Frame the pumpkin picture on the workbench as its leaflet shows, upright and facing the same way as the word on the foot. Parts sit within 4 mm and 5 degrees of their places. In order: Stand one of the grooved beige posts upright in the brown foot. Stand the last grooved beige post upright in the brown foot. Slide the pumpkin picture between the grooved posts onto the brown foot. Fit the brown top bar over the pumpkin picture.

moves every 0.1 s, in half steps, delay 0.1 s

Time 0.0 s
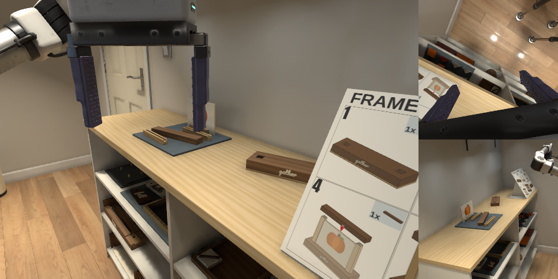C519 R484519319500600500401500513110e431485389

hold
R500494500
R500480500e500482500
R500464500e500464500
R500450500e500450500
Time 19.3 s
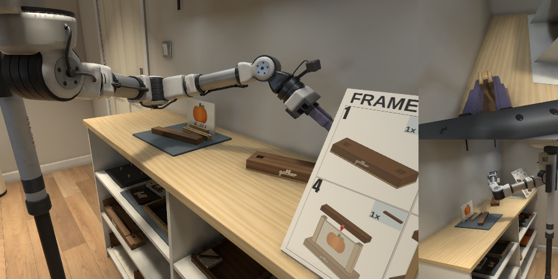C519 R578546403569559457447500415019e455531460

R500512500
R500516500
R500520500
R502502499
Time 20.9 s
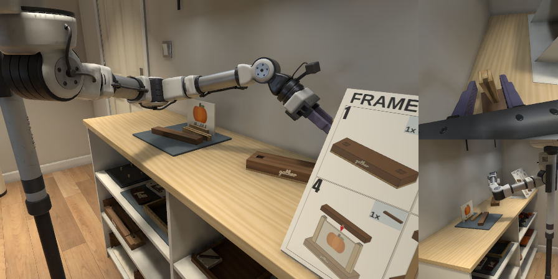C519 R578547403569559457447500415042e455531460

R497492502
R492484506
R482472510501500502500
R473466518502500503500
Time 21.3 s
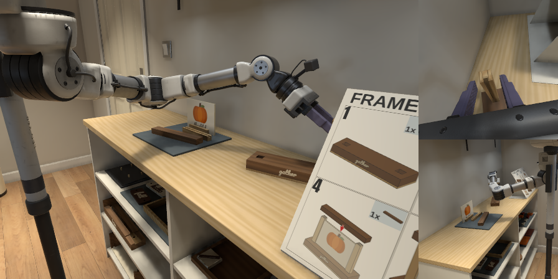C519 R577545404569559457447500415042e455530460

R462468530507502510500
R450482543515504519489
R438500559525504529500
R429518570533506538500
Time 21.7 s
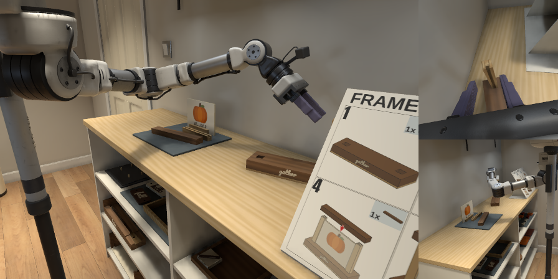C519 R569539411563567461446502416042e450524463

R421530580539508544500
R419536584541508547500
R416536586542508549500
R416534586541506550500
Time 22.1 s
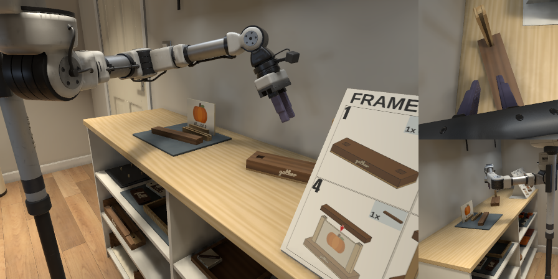C519 R553545426538590479441506420031e446509466

R415532589541506550500
R417532587542508549500
R418530586542508549500
R419526584542508549500
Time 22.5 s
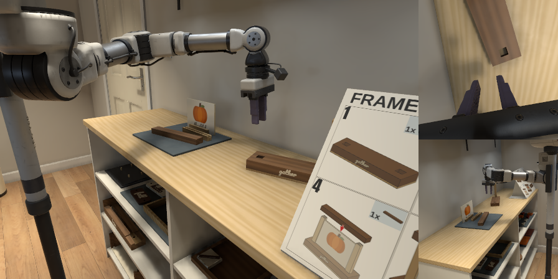C519 R536551444505600505434507425031e446496465

R419524584542508549500
R418522586543508550500
R418522586543508550500
R418522586540506548500
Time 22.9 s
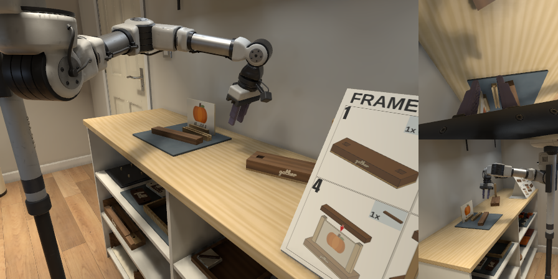C519 R520556460474590534428505431031e448488463

R425526582535506541500e515472487
R434528574530506533500e512478489
R450530555520504523500
R465530538512502514500
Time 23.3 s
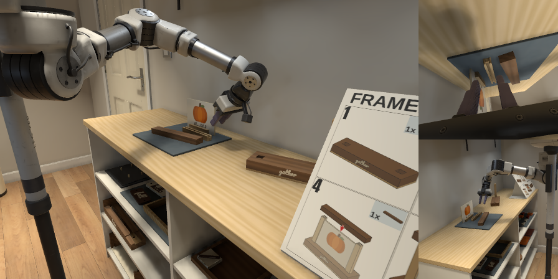C519 R504562477453570554425500434031e451483461

R481524522
R491516511
R497508502
hold
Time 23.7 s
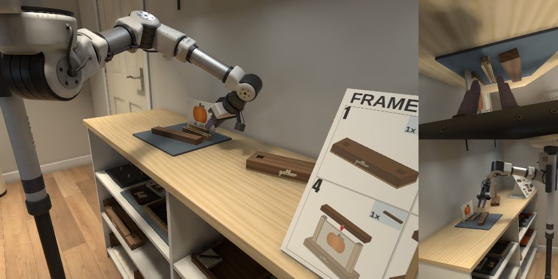C519 R501565480451567556424500435031e450485461

hold
hold
R498508504
R492516510
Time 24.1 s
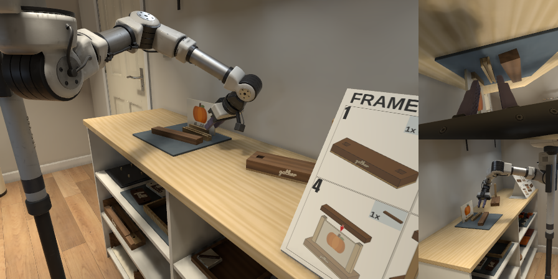C519 R501565480452567556424500435031e450485461

R485532517
R481542522
R480544523
R483538521
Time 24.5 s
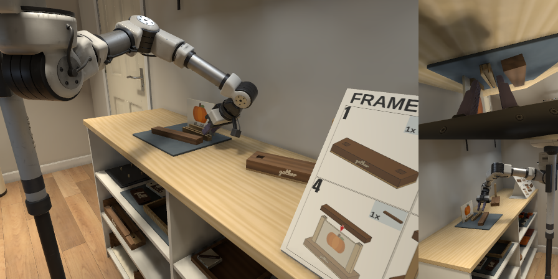C519 R498572484451567556424500435031e449488462

R487528513
R493516507
R498506504
hold
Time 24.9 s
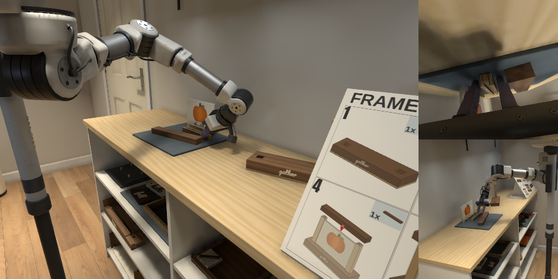C519 R496577486451567556424500435031e448491464

hold
R500500500500500500469
hold
hold
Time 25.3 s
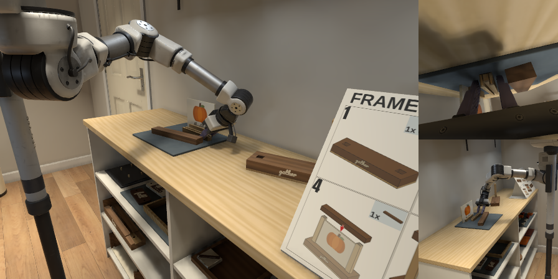C519 R496577486452567556424500435031e448491464

hold
hold
hold
hold
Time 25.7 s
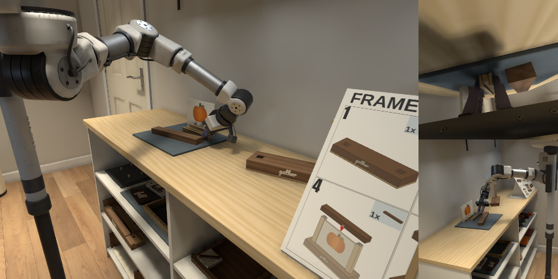C519 R496577486452567556424500435019e448491464

hold
R499494498
R499484498
R502466499502500499500
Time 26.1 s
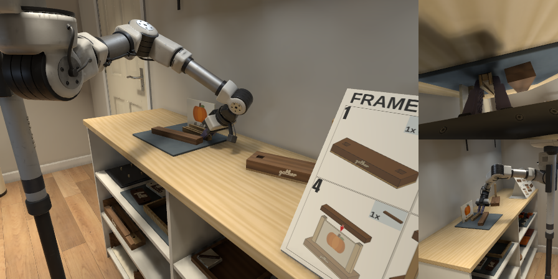C519 R496576486452567556424500435019e448490464

R503452498503496498500
R506446491510488493500
R512450485515480487500
R519458475524470482500
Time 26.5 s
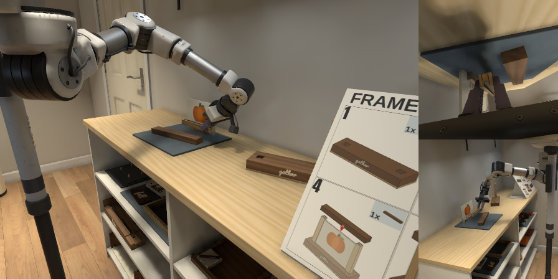C519 R497567485451566557428506431019e446485463

R525468469531460474500
R527474465534454472500
R529474464536454471500e542486479
R527474465536454471500e544480475
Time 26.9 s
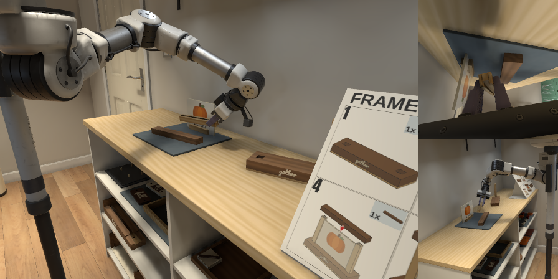C519 R502561479447564556453532418019e451484461

R526474463538454470500
R526476463535454469500
R528476462535454469500e538488477
R529476464535454469500e542476469
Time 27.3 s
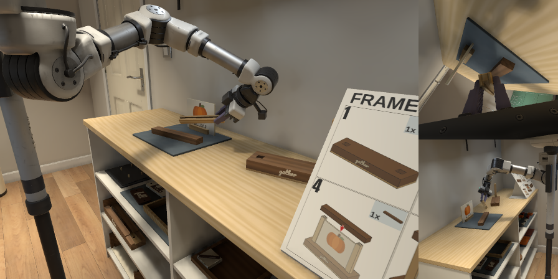C519 R507555471443562554489559420019e459481456

R528474462536454471500
R528476462536454471500
R528476462536454471500
R529476464536454471500
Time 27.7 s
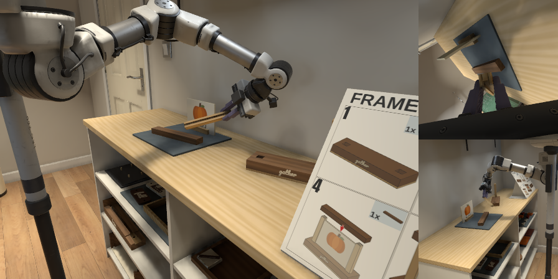C519 R513551464439561550526575440019e467478451

R528476462536454471500
R526476463536454468500
R527478465536454468500e524484474
R527478465535454469500e524480472
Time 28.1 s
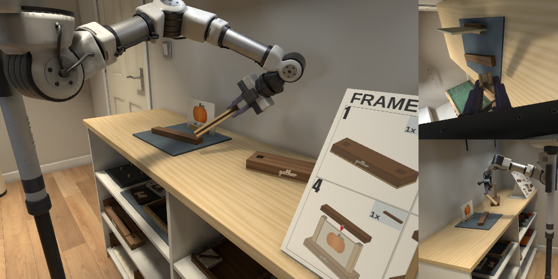C519 R518546456436563545557577473019e472477447

R529478464536454471500e526484470
R527478465536454471500e521484474
R527480465536454471500
R527478465535454469500
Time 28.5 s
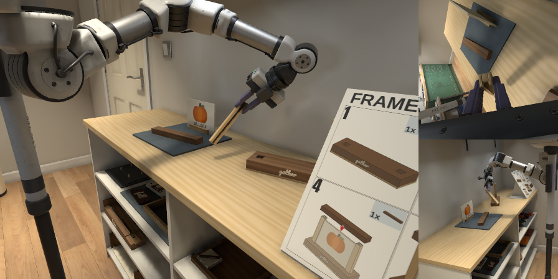C519 R524541449436565540575565513019e477474441

R529478464535454469500
R529478464535454469500
R529478461536454471500
R531476460536454471500
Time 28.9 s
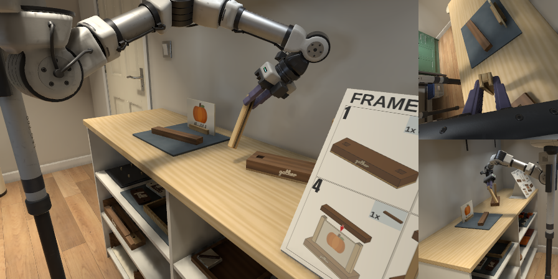C519 R531537441438570537575537555019e481470435

R534476460535454469500
R530482463531458472500
R526490468529462475500
R520506477522472483500
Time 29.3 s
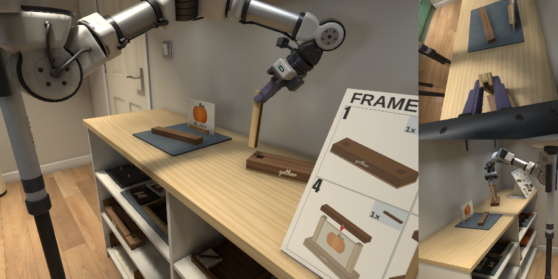C519 R536533434441573535561512578019e484468431

R513518484514482488500
R506524494
R502518499
R500510500500500500500
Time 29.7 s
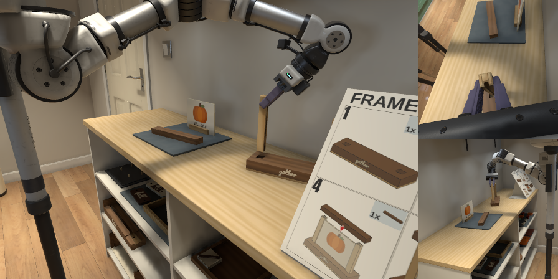C519 R538536431443574535552500585019e486469428

hold
hold
hold
R499502498
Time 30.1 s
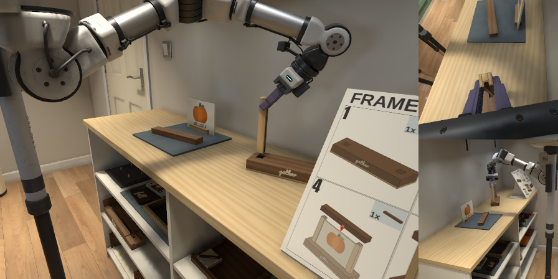C519 R538537431443574535552500585019e486469428

R499502496
R497504492
R498504489
R498504489
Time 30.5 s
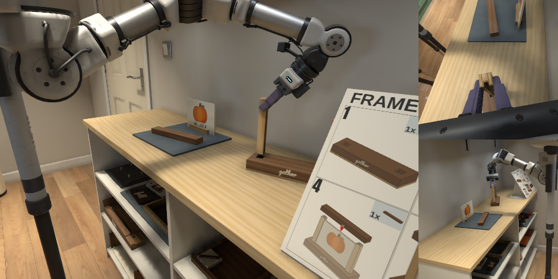C519 R538538430443574535552500585019e487469428

R498504489
R496506491
R498508494
R499510498
